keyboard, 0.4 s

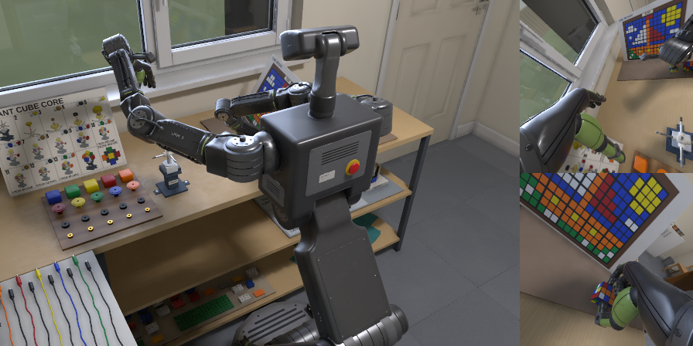R -17 1027 1613, -1 100 1, 92 1 39, 18, tips 17 23 107, 17 68 107, 7 44 70, -10 40 62, -21 40 56. L -371 748 1514, 1 100 1, -27 1 -96, 96, tips 15 12 123, 21 -106 124, 4 -106 125, -13 -107 122, -28 -104 102. Base. Camera 1086, 2 58 82, 100 -3 0

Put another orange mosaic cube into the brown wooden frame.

R> d55 r52 s12 q1 x15 middle 0 0 -3 ring 0 0 -3 little 0 0 -3
